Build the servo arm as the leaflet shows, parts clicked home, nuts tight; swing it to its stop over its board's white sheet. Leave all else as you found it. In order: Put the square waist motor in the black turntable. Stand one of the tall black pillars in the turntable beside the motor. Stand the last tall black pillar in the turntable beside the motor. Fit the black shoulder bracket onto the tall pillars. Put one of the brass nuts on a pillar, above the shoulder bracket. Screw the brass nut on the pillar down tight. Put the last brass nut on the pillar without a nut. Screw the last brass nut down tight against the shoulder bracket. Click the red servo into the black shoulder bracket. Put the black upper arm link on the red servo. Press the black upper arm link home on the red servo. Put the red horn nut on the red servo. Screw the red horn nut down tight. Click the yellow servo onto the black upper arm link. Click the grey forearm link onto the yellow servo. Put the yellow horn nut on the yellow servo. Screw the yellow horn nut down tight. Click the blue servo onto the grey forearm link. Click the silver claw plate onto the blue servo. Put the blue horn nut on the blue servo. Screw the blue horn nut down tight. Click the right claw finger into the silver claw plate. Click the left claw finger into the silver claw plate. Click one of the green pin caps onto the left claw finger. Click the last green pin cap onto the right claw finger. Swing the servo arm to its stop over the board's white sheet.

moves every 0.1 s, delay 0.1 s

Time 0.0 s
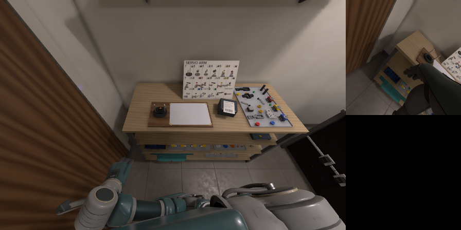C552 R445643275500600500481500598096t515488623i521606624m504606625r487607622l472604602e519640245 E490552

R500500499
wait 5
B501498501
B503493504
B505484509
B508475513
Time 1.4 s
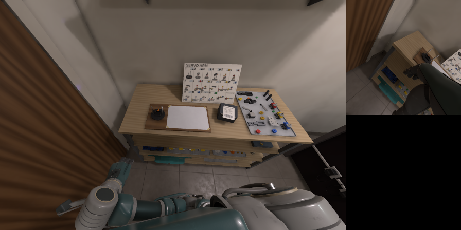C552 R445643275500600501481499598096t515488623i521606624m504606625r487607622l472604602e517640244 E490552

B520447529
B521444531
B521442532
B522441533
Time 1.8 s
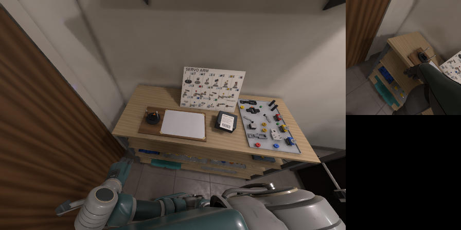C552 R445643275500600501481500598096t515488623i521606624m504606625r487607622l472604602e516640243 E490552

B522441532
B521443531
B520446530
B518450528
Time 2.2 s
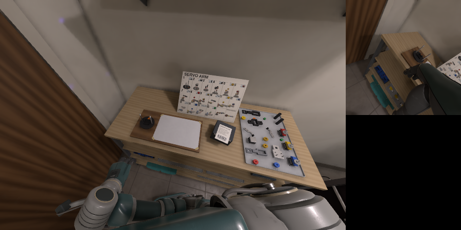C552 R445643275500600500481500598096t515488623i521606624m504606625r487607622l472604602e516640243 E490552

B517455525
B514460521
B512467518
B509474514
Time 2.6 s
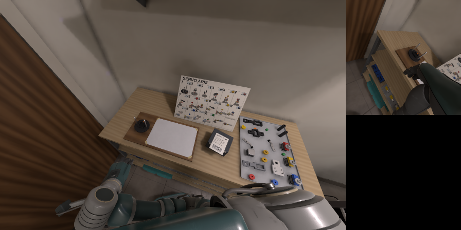C552 R445643275500600500481500598096t515488623i521606624m504606625r487607622l472604602e517640244 E490552

B506482510
B503490505
hold
hold
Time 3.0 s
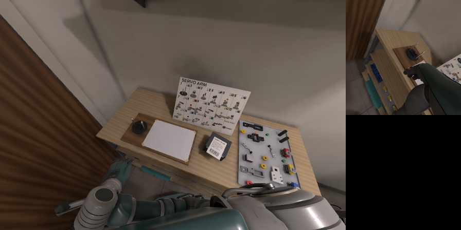C552 R444643275500600500481500598096t515488623i521606624m504606625r487607622l472604602e518640245 E490552

hold
hold
hold
E493499
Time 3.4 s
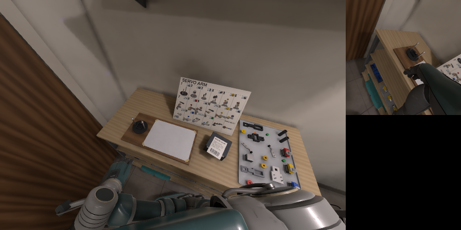C552 R445643275500600500481500598096t515488623i521606624m504606625r487607622l472604602e519640245 E490552

E472497
E446494
E430492
E435493
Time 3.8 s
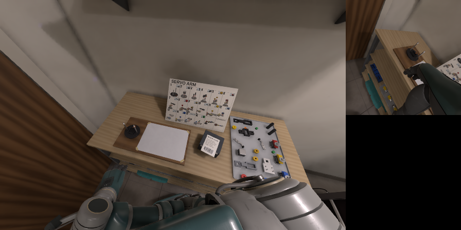C551 R440643267500600501468500595096t515488623i521606624m504606625r487607622l472604602e517640247 E482551

E458495
hold
hold
hold
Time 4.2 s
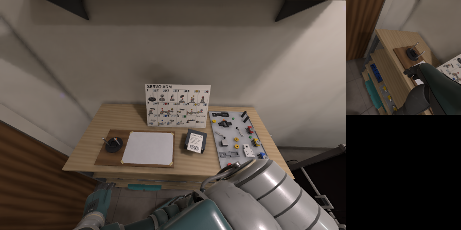C550 R434643256500600501451500587096t515488623i521606624m504606625r487607622l472604602e514641250 E471550

hold
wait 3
R500500501
R500501503502501502500
R500501507503502504500
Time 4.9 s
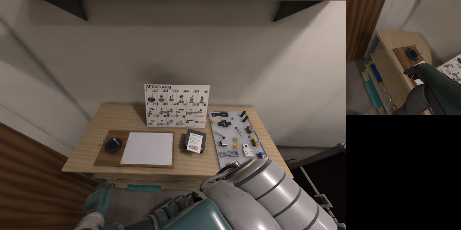C550 R434643256499600502451498587096t515488623i521606624m504606625r487607622l472604602e514641251 E471550

R499501510504503505500
R499502514506504506500e508502514
R499502517508504508500e511502518
R500501521508504510500e514502520
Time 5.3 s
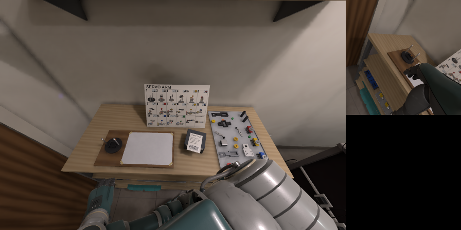C550 R433644262492599509456488589096t515488623i521606624m504606625r487607622l472604602e517641254 E471550

R500500523509504512500e516502522
R500498526511504513500e518501524
R500497527511504515500e520499526
R501495528511502517500e523497529
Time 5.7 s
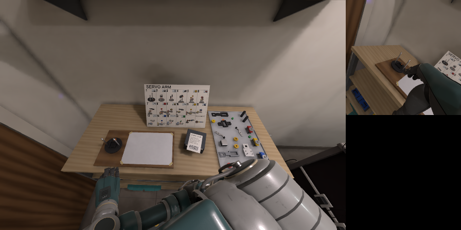C550 R433643273475594524465468588096t515488623i521606624m504606625r487607622l472604602e523642264 E471550

R501492529512500518500e525495532
R502489529513499518500e527492534
R504487526513496519500e529489535
R505485524512493519500e532487536
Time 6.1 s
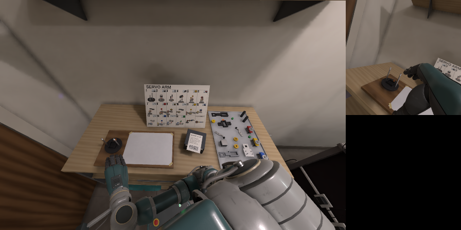C550 R432639286451578540477445580096t515488623i521606624m504606625r487607622l472604602e534640277 E471550

R507484522511491519500e533483536
R508484518510488518500e534478536
R510485514510485516500e536474535
R513487510508483513500e537470533
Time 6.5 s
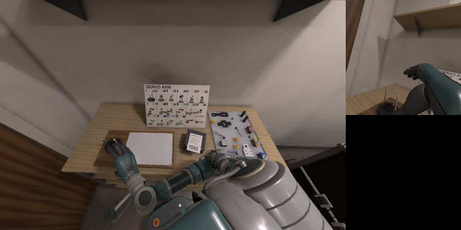C550 R435631296426554540483427566096t515488623i521606624m504606625r487607622l472604602e548632293 E471550

R517490507506481510500e538466531
R520493505505479507500
R523497503503478503500
R527502502500478499500
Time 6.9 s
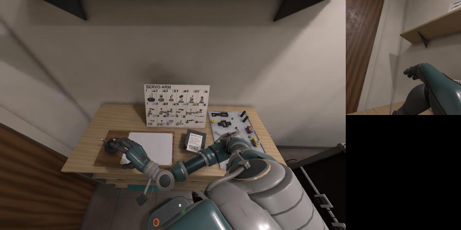C550 R442626298411541520475419553096t515488623i521606624m504606625r487607622l472604602e564618306 E471550

R532507501498479494500
R536510502497481490500
R541514505495484486500
R546517508493488482500
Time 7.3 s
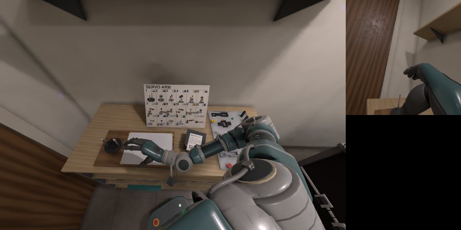C550 R459631299416554489448427544096t515488623i521606624m504606625r487607622l472604602e585593311 E471550

R550518509491491479500
R554518511490496477500
R559518514490501475500
R562516516490505475500
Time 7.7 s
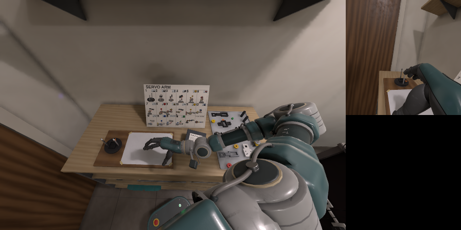C550 R481639304436573476427452548096t515488623i521606624m504606625r487607622l472604602e596576307 E471550

R564513517490510475500
R565511517490515475500
R566507515491519476500
R567504513492522477500
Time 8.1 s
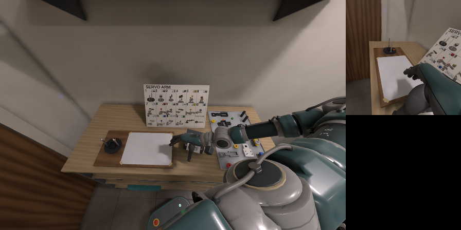C550 R512645312462588472426489566096t515488623i521606624m504606625r487607622l472604602e608557294 E471550

R567501511494525479500
R566499508495527480500e511478454
R564497506496529482500e507481456
R562495503497530485500
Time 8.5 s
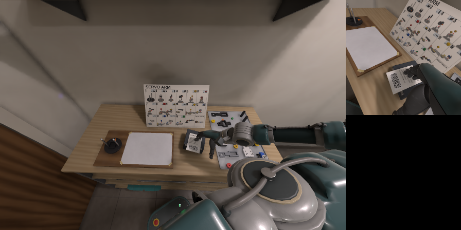C550 R546645318482595476464516592096t515488623i521606624m504606625r487607622l472604602e615544268 E471550

R559492500499530487500
R556490497500529488500
R552490494501529489500
R548491492502528490500
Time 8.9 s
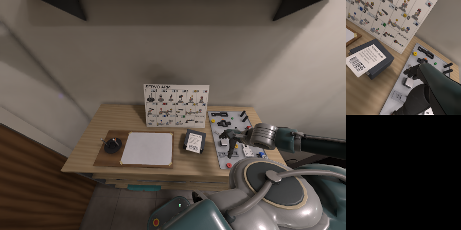C550 R569641318488598482506519598096t515488623i521606624m504606625r487607622l472604602e616540253 E471550

R543491490503526492500e495498467
R538490489504524493500e494498470
R533491489504522494500
R529492489504520495500
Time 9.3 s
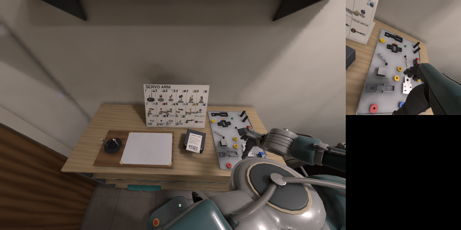C550 R588637313493599491545511589096t515488623i521606624m504606625r487607622l472604602e614539237 E471550

R525493489503517495500
R521493489503515496500
R517494490503513497500
R512496492502510498500
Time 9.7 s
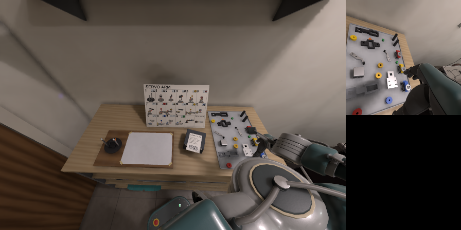C550 R600634309498600498567503574096t515488623i521606624m504606625r487607622l472604602e611541226 E471550

R508497495502507498500
R504498497501504498500e499499499
R501499499500502499500
hold
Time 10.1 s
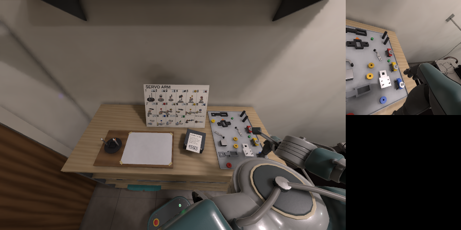C550 R604633306500600500574500568096t515488623i521606624m504606625r487607622l472604602e609541223 E471550

hold
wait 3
R497500500
R496500500
hold
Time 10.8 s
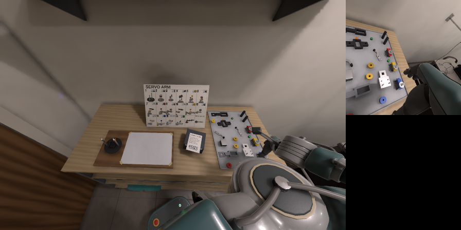C550 R604633306500600500574500568096t515488623i521606624m504606625r487607622l472604602e609541223 E471550

hold
R498500502500499500500
R492506510500493500500t500506501i500494501m500494500r500494500l500496502e506494518
R485513518500486500500t500511501i500489501m500488500r500488500l500491504e510489537
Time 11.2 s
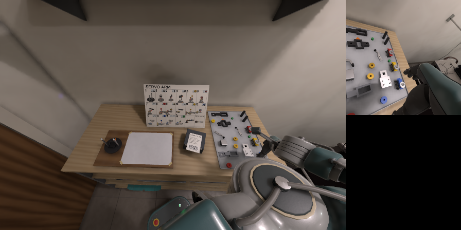C550 R603633307500600500573500569096t515488623i521606624m504606625r487607622l472604602e610541223 E471550

R479519525500480500500t500511501i500488501m500488500r500488500e512494543
R476522528500477500500t500512500i500488500m500488500r500488500e511506541
R475524529500476500500t500512500i500488500m500488500r500488500l501495503
R475525530500475500500t500512500i500489500m500488500r500488500l501490503
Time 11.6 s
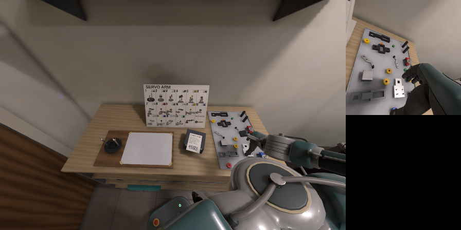C550 R594642318500600500548500588074t515502624i521590626m504592625r488592622l472596606e614540239 E471550

R475525530501475500500t500506500i500498500m500499500r500494500
R476525528501477500500t501519498i500492499m500496499r500496500l500491501
R479524524500480500500t500503500i500497500m500497500r500498500
R483522519500484500500t500510499i500493499m500494499
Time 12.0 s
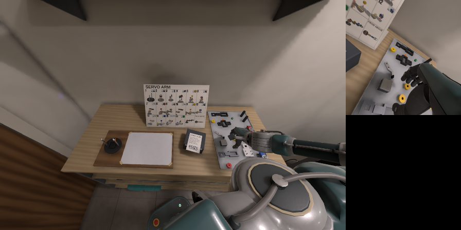C550 R584654331500600500514500599050t516517624i521581625m504584625r488582622l473584609e617547257 E471550

R489520513501490500500t499494501i500501501m500498501
R494518506501495500500i500501500m500499500
R498510501
Rt500497500
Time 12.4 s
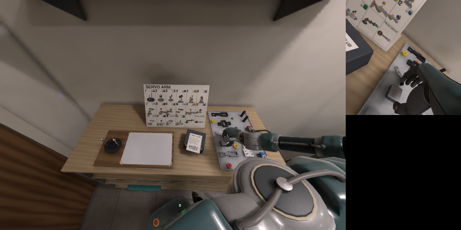C550 R580662336500600500500500600051t515514625i521580625m504580625r488581622l472583609e616554268 E471550

R499499499500500500500
hold
R499501500
R498507501
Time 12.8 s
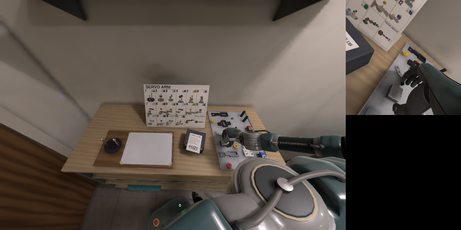C550 R580663336500600500500500600052t515513624i521580625m504580625r488581622l472583609e616554268 E471550

R497513501501499500500
R497516500
R498514499500500500500e497506514
R500508499e497501512
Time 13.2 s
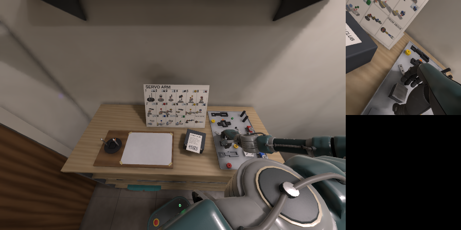C550 R579668336500600501499499600052t515513624i521580625m504580625r488581622l472583609e616557270 E471550

R499503499
hold
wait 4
R500499499
hold
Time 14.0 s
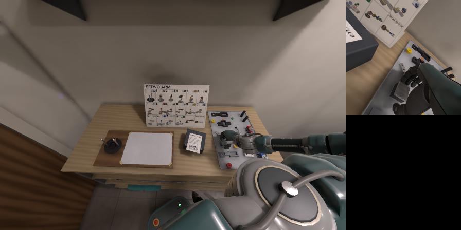C550 R579670336500600501499499600052t515513624i521580625m504580625r488581622l472583609e615558273 E471550

hold
hold
Rt500506500i500495500m500495500r500494500l500494500
Rt500511500i500489500m500489500r500489500l500488500
Rt500512500i500488500m500488500r500488500l500487500
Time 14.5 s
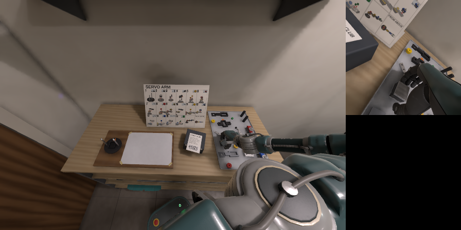C550 R579669336500600501499499600047t515515625i521578625m504578625r488578622l472580609e615557273 E471550

Rt500508500i500493500m500493500r500493500l500495500
Rt501507498i500497499m500499499r500496500l500498500
Rt502518495i500492498m500497499r500497500l500498500
Rt503529490i499486496m500494497
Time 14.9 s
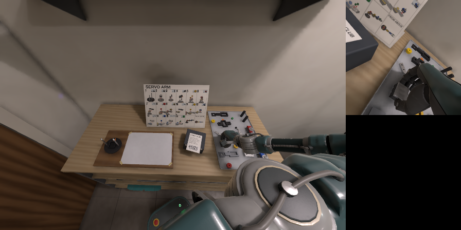C550 R579669336500600501499499600032t515523624i521570625m504571625r488569622l472571609e615557273 E471550

Ri499484496m500492498
R499498500t502527491i499482495m500490497r500498500l500498500
R499496500
R499491499e499492500
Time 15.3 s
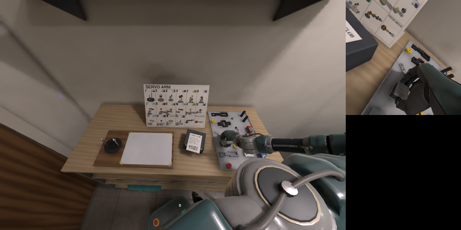C550 R579669336500600501499499600030t515526624i521571625m504571625r488566622l472568609e615557273 E471550

R499485499e500487498
R499486499
R499491500
R499497500
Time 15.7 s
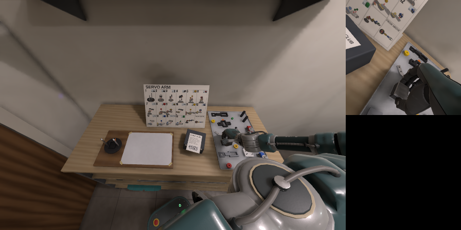C550 R579664336500600501499499600030t515526624i520570625m504571625r488565622l472567609e615554272 E471550

hold
hold
R492486500
R483472502
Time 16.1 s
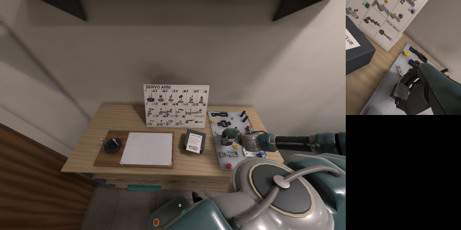C550 R578662336500600501499499600030t515526624i520570625m504571625r488565622l472567609e615552271 E471550

R471468503
R461470505
R453473506500500500500
R450477506
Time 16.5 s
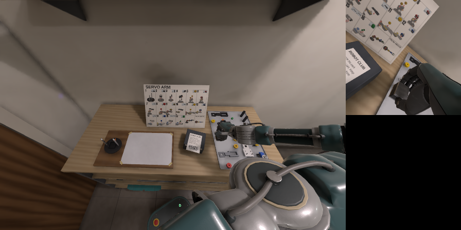C550 R565650338500600501499499600030t515526624i520570625m504570625r488565622l472567609e615549272 E471550

R448480505
R447482504501500500500
R446483504
R446485503
